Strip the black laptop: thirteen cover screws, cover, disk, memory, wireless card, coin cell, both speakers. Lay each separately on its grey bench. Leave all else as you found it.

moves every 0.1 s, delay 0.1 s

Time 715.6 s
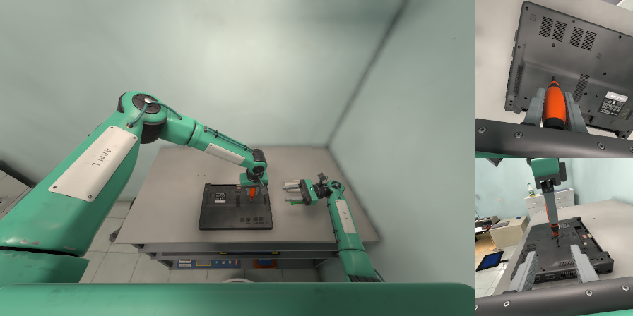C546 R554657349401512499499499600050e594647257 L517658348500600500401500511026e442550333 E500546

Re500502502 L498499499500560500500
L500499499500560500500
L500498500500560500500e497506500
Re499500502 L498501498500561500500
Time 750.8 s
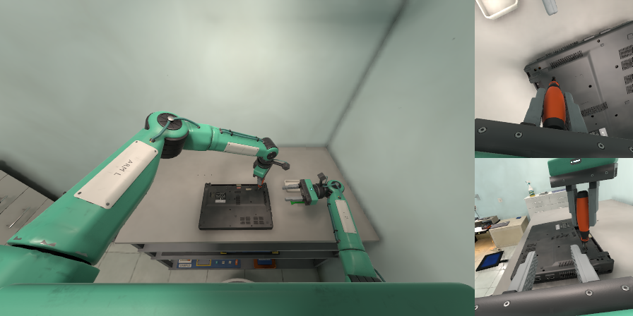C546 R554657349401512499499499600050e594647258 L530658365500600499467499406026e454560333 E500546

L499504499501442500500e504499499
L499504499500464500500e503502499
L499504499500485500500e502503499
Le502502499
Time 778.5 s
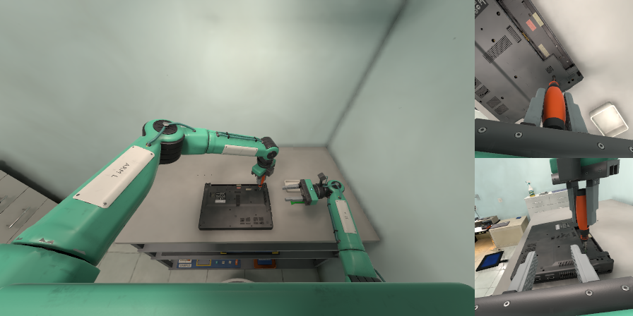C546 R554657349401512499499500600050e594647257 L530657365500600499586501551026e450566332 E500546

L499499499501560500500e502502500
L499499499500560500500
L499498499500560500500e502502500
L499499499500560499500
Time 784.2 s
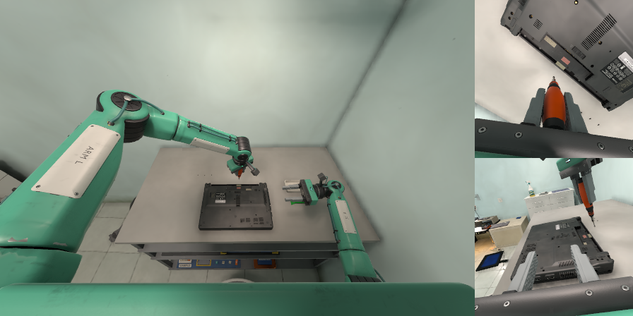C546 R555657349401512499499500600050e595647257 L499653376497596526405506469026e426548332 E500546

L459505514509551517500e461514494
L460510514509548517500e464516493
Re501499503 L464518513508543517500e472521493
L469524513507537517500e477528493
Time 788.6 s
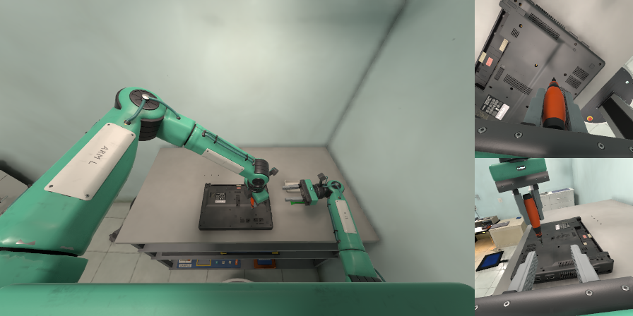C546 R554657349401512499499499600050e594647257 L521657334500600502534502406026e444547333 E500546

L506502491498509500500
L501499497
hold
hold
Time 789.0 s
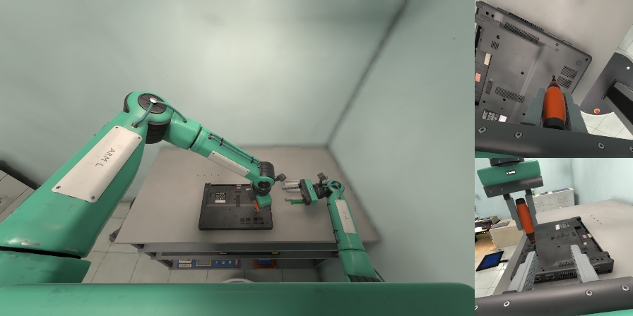C546 R554657349401512499499499600050e594647257 L523657332500600500527500404026e446548333 E500546

hold
hold
L499503499
L499506499
L499505499
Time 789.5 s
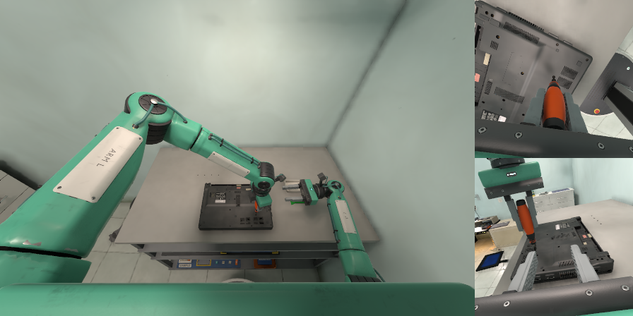C546 R554657349401512499499500600050e594647257 L523658332500600500527500404026e446550333 E500546

L499503499
L499503499
L499504499500496500500
L499504499500476500500e502505500
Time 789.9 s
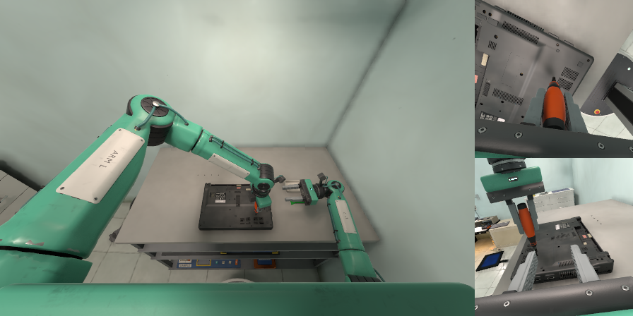C546 R554657349401512499499499600050e594647257 L523660332500600500529500404026e447551333 E500546

L499504499500453500500e502503500
L499504499500442500500e502503500
L499504499500439500500e502503500
L499504498500438500500e501502500
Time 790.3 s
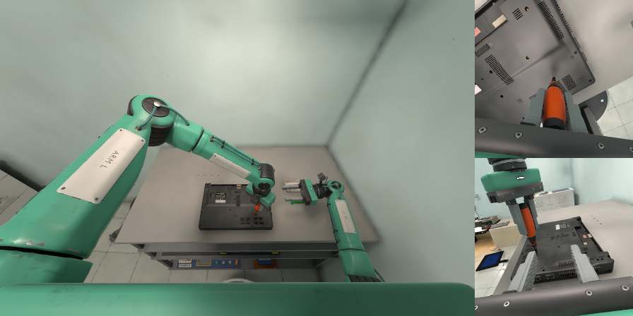C546 R555657349401512499499499600050e594647258 L523660332499600500587500451026e447550333 E500546

L499504498500438500500e501502500
L499504498500439500500e501502500
Re500503502 L499504498500439499500e502501500
L499504498500440499500e501502500
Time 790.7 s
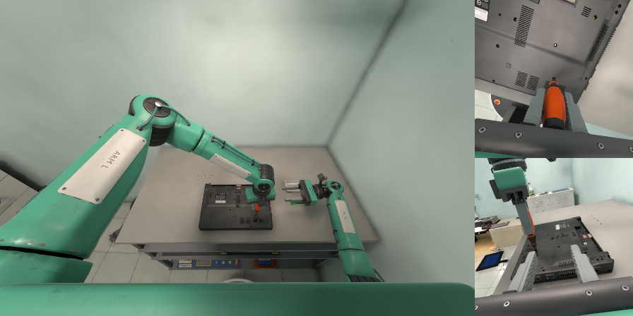C546 R555657349401512499499499600050e594647258 L523660332499600500592501539026e448550333 E500546

Re500502502 L499504498500439500500e502502500
L499504498500439500500e502502500
Re501502502 L499504498500439499500e502501500
L499504499500440499500e502502500
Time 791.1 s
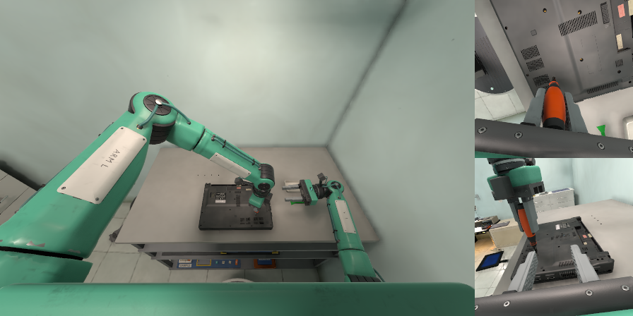C546 R555657349401512499499499600050e594647258 L523660332499600500528500596026e449548333 E500546

L500504499500439499500e502503500
L500504499500438499500e505499499
L500504499500439499500
L500504499500439499500e496510501
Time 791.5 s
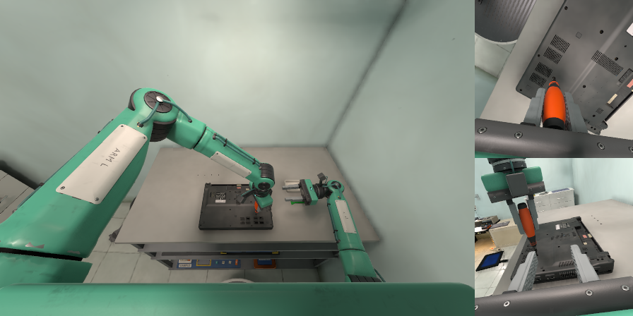C546 R555656349401512499499500600050e595647258 L523658332499600499442500581026e450545333 E500546

L499504499501440499500e493514502
L499504499501439499500e495510501
Re499497502 L499504499500439499500e499506501
L499504499500439499500e502502500
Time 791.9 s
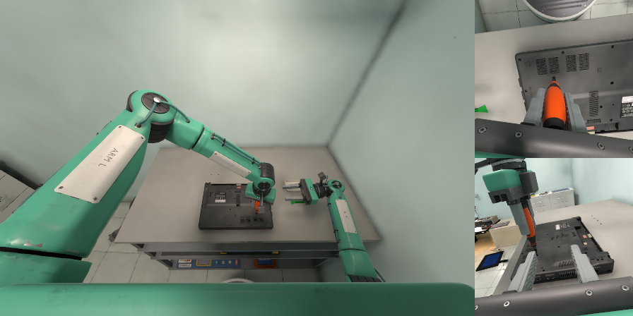C546 R555656349401512499499500600050e595647258 L523658332500600499400500506026e448548333 E500546

L499504499500439500500
L499504499501439500500
L499504499501441500500e502501500
L499504499500454499500e503501500
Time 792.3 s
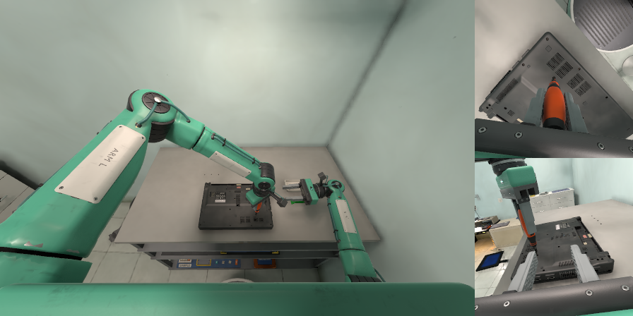C546 R555656349401512499499499600050e594647258 L523659332499600500431499427026e449547333 E500546

L498504499500467499500
L498504499501474500500
L499504499500476500500e506498499
L500505498500477500500e531471492
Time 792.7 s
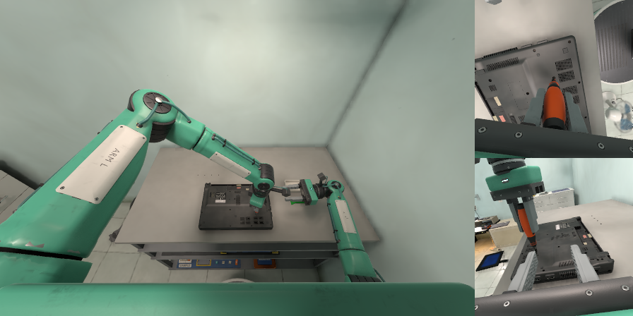C546 R554657349401512499499499600050e594647258 L523659332500600499468499405026e450546333 E500546

L499504499500485500500e535468490
L499504499501493500500
hold
hold
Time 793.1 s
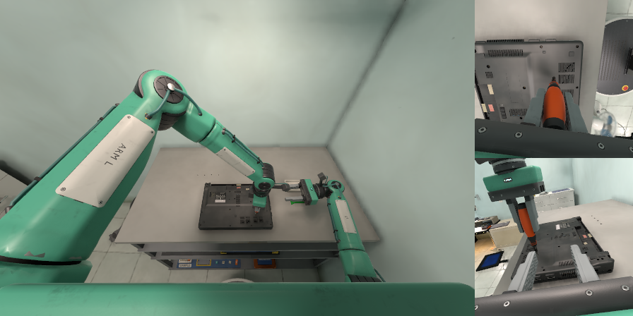C546 R554656349401512499499499600050e594647258 L523659332499600500481500402026e458536330 E500546

L498501499
L499498499500504500500e492508503
L499497499500525500500e477524508
L499498499500547500500
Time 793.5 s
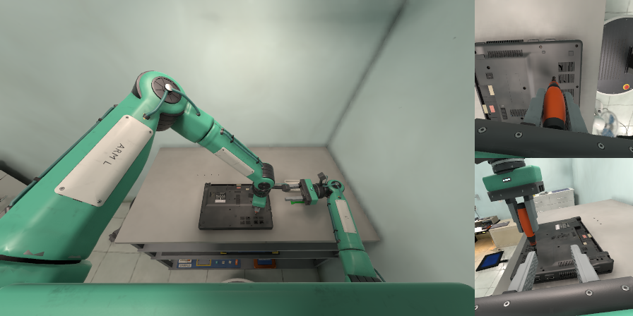C546 R554656349401512499499500600050e594647257 L523659332500600500466499406026e454540331 E500546

L498499499500558500500
L499499498500560500500
L500499498500559500500e496507501
L499499499500560500500
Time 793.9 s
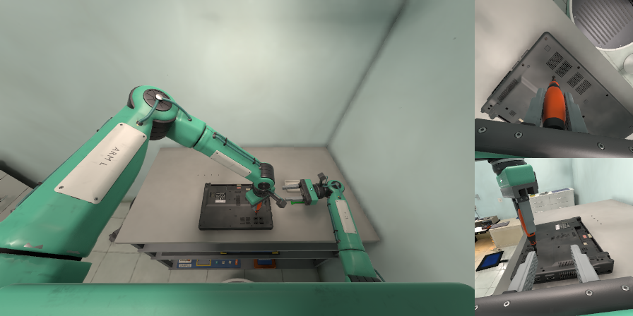C546 R554656349401512499499499600050e594647257 L523659332500600500406500465026e450545333 E500546

L499499500500560500500e496505501
L499499499500559500500e496505501
L499499499500560499500e497505501
Re500501502 L499499498500560500500
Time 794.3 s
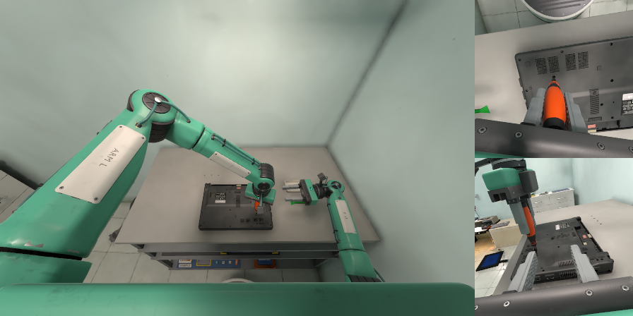C546 R554657349401512499499499600050e594647257 L523660332500600499414500551026e448548333 E500546

L499499499500560500500e500503500
L499499499500560500500
L499498500500560500500e499503500
Re500499502 L498500499500560500500
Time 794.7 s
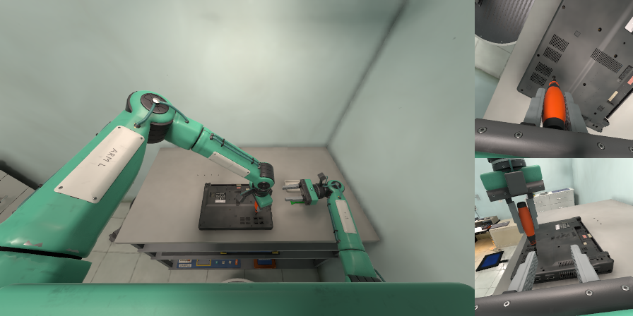C546 R554656349401512499499500600050e594647257 L523658332500600499487501599026e447548333 E500546

L499499499500560500500
L500499499500560500500
L499500499501560499500e499504500
Re499500502 L499499499501560499500
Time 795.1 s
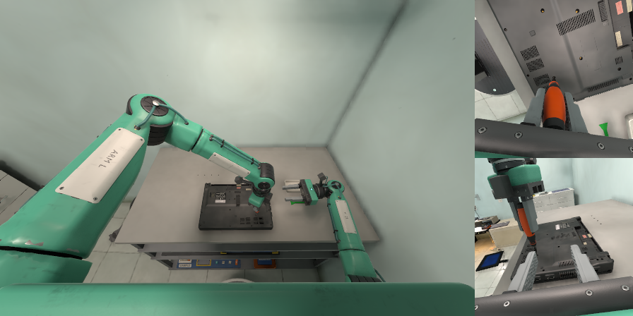C546 R554656349401512499499500600050e594647257 L523658332500600500569500573026e447549333 E500546

L499499498500560500500
L500498499500559500500
L499500499500560500500e500504500
L498499500500560500500
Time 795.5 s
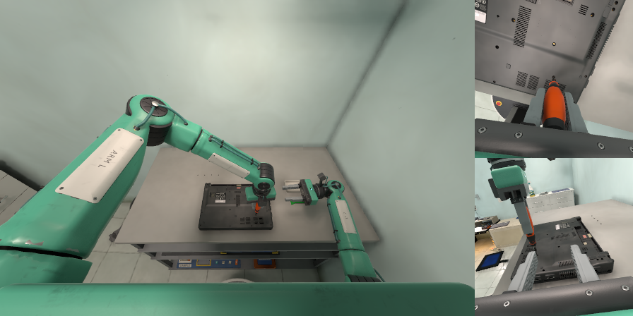C546 R554656349401512499499500600050e594647257 L523658332500600500600500492026e446550333 E500546

L499499499500560500500e500501500
L499498499500560500500
L499499499500560500500e500502500
L499500499500556500500
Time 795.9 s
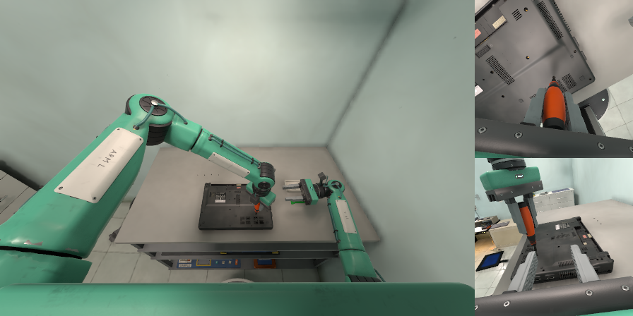C546 R554656349401512499499500600050e594647257 L523658332499600500556500417026e446550333 E500546

L500503499500535499500
L499505499500510499500
L499504499500478500500e502503500
L499504499500453500500e502502500
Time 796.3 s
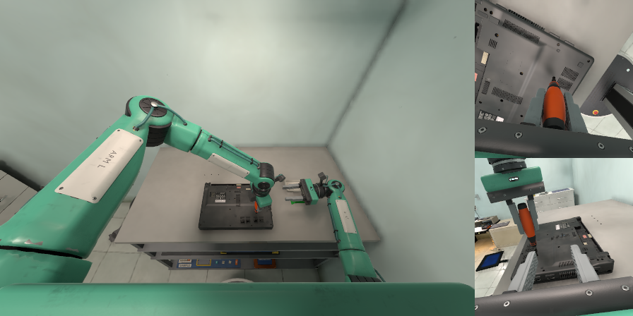C546 R555656349401512499499499600050e594647258 L523659332500600500541500409026e446551334 E500546

L499504499500441500500e501503500
L498504499500438500500e501503500
L498504499500439500500e501503500
L499504498500438500500e501503500
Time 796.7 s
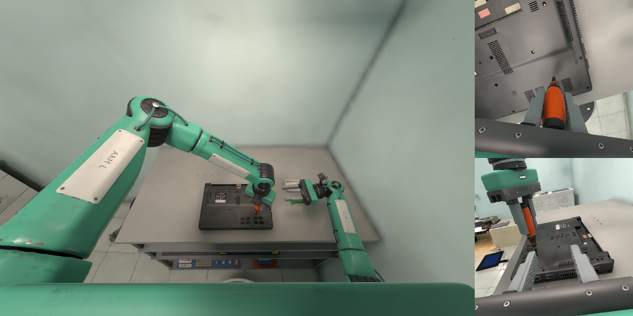C546 R554657349401512499499499600050e594647258 L523659332500600500596500472026e446551334 E500546

L499504498500438500500e501504500
L499504498500439500500e501504500
L499504498500439500500e501504500
L499504498500439499500e501503500
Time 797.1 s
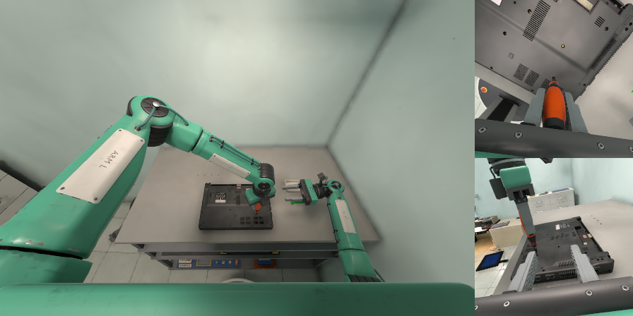C546 R555657349401512499499499600050e594647258 L523659332499600500582501558026e447551333 E500546

L499504498500438499500e501502500
L499504499500438499500e502503500
L499504499500439499500e502503500
L499504499500439499500e501503500
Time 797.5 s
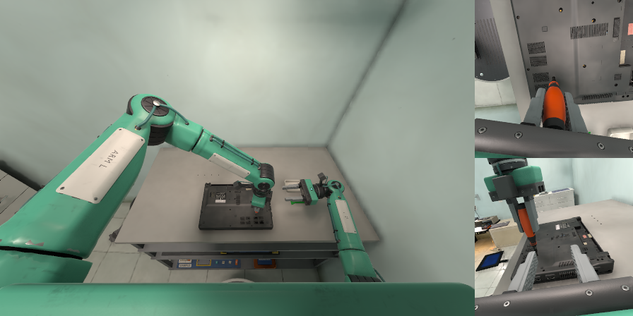C546 R555657349401512499499499600050e594647258 L523659332500600500506500600026e447550333 E500546

L499504498500438499500e502503500
L499504498500439499500e502503500
L500504499500439499500e502503500
L500504499500438500500e502504500
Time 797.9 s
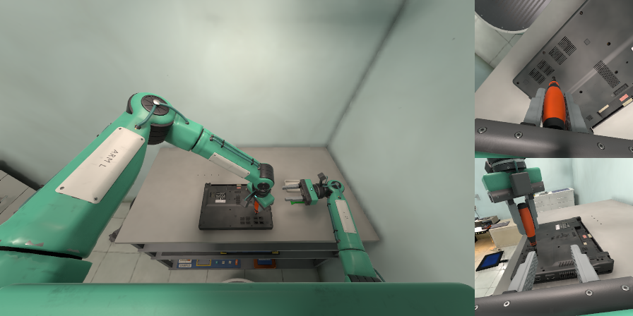C546 R555657349401512499499499600050e594647258 L523659332500600500426500567026e448549333 E500546

L500504499500438499500e502504500
L499504499500438499500e501502500
L499504499501438499500e502503500
L499504499501438500500e502503500
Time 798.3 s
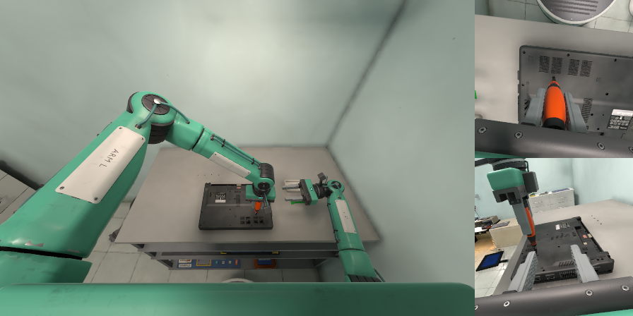C546 R555657349401512499499499600050e594647258 L523659332500600499401500484026e448549333 E500546

L499504499501438500500e503502500
L499504500500441499500e502501500
L499504500500454499500e502502500
L499504499501468500500e502503500
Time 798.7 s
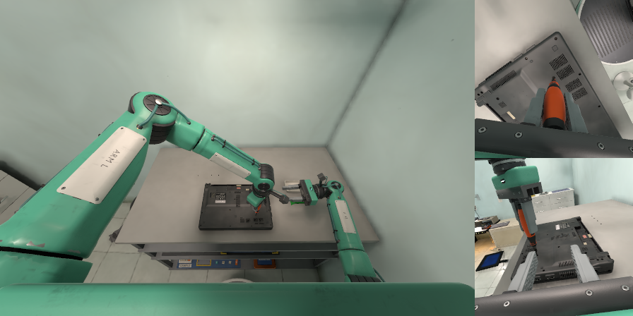C546 R555657349401512499499499600050e594647258 L523660332500600499443499418026e449549333 E500546

Re500503502 L499504499501475500500e503502500
L499504499500476500500e506499499
L499505498500477500500e525477494
L499504499501483499500e536465490
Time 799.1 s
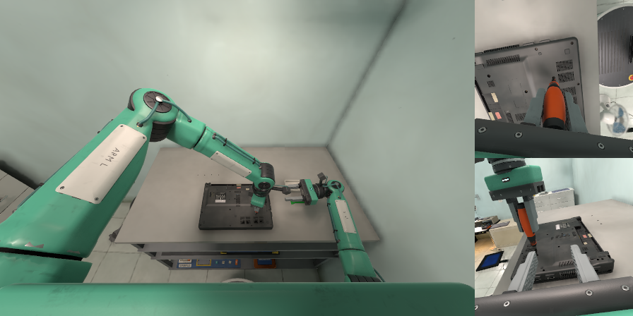C546 R555657349401512499499500600050e595647258 L523659332500600499474499403026e453543332 E500546

L499504499501491500500e525478492
Le510496497
hold
hold
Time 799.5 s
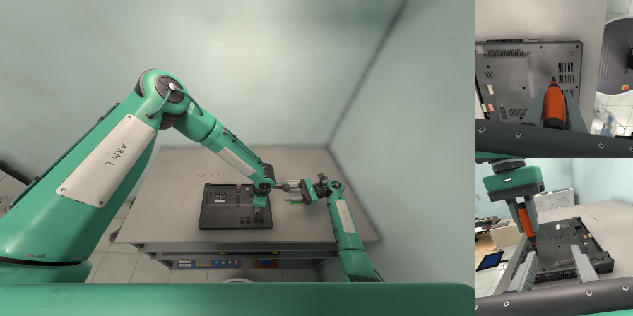C546 R554657349401512499499499600050e594647258 L523659332499600499481499402026e459536330 E500546

L498502499
L499499499e495504502
L499497499500515500500e481520507
L499497499500539500500e476525508
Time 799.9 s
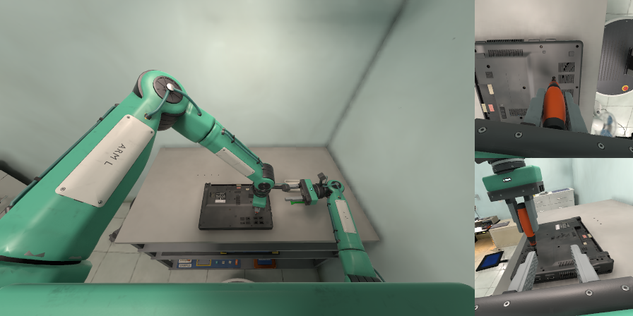C546 R554657349401512499499499600050e594647257 L523659332499600500473499404026e455539331 E500546

L497499499500555500500
L499499499500559499500
L500499499500559500500e496506501
L500499498500559500500
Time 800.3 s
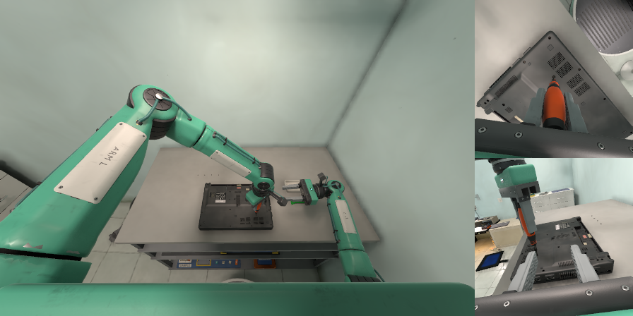C546 R555656349401512499499500600050e594647257 L523659332500600500410500457026e450545332 E500546

L499499499500560500500e496505501
L498499499500560500500
L498499500500560500500e496506501
L499499499500560500500e497506501
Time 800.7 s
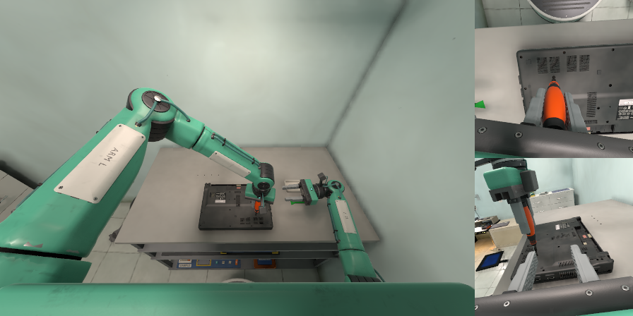C546 R554657349401512499499499600050e594647257 L522659332500600499410500544026e448547333 E500546

L500499499500560500500e500503500
L499500498500560500500
L499499498500560500500e498504500
Re500497502 L499498499500560500500
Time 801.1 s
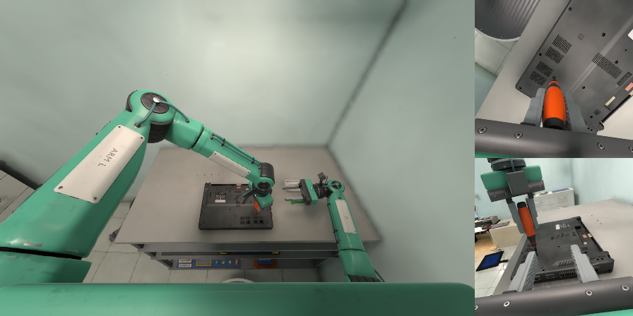C546 R554656349401512499499500600050e594647257 L523658332500600499478501598026e447547333 E500546

L499499499500560500500
L499499499500560499500
L499500499500560499500e499504500
Re500500502 L499499500500560500500
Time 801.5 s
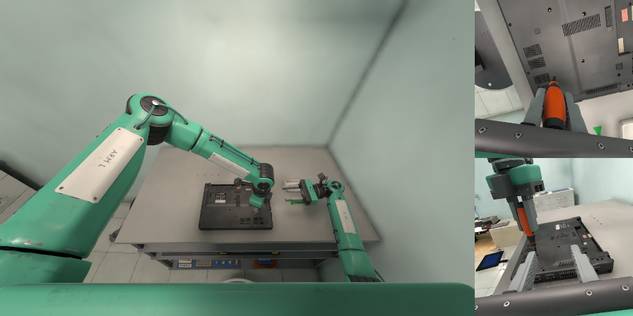C546 R554656349401512499499500600050e594647257 L523658332500600499562501578026e447549333 E500546

L500499499501560500500
L500498499501561499500
L499500499500561500500e499504500
Re500500502 L498499500500560500500
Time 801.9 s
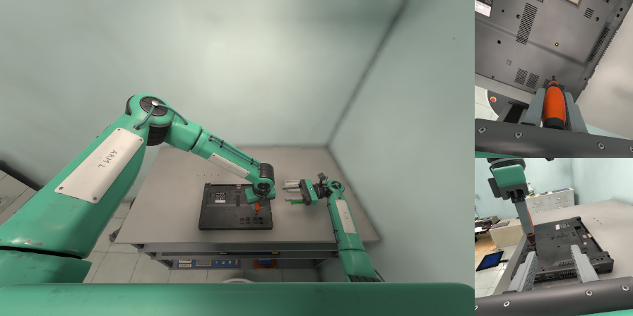C546 R554656349401512499499499600050e594647257 L523658332500600500600500500026e447549333 E500546

L499499499500560500500
L499498499500559500500
L499500498500560500500e500503500
L499499499500560500500
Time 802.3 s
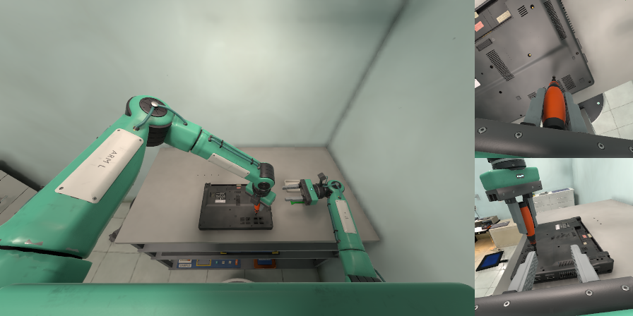C546 R554657349401512499499500600050e594647257 L523659332500600500563500423026e446550333 E500546

L500501499500545500500
L499505499500520499500
L499505499500489499500e501503500
L499504499500461500500e502503500
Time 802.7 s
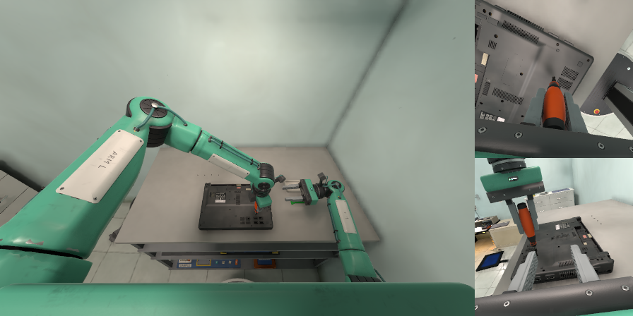C546 R555657349401512499499499600050e594647258 L523659332500600500535500406026e446551334 E500546

L499504499500444500500e501504500
L499504499500439500500e500504500
L498504499500439500500e501503500
L498504499500439500500e501503500
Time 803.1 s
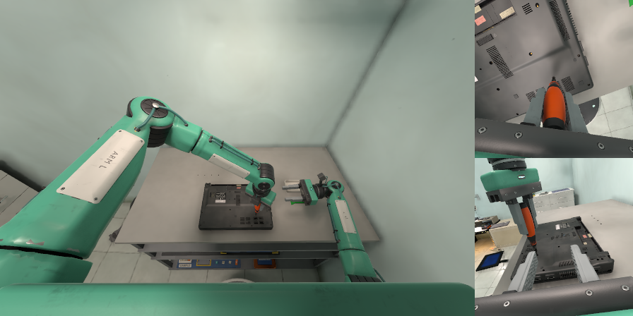C546 R554657349401512499499499600050e594647258 L523659332500600500593500463026e446551334 E500546

L498504499500438500500e501503500
L498504499500438500500e501503500
L499504498500438500500e501503500
L499504498500438500500e501503500
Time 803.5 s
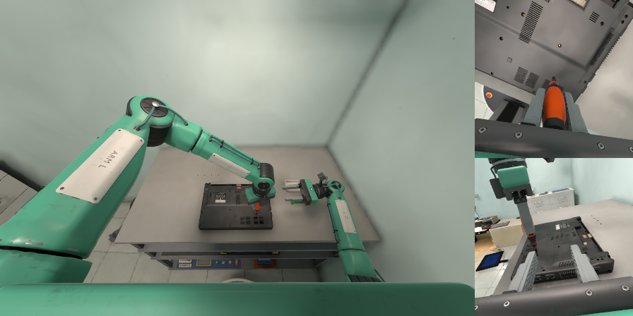C546 R555657349401512499499499600050e594647258 L523659332500600500587501550026e446551334 E500546

L499504498500438500500e501503500
L499504498500438499500e501502500
L499504498500439499500e501502500
L499504498500438499500e501503500
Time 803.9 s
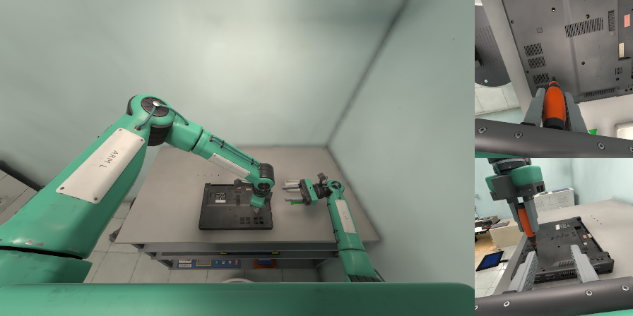C546 R555657349401512499499499600050e594647258 L523659332500600500515500599026e447550334 E500546

L499504499500438499500e501503500
L500504499500438499500e502504500
L500504499500438500500e501503500
L500504499500438499500e501502500
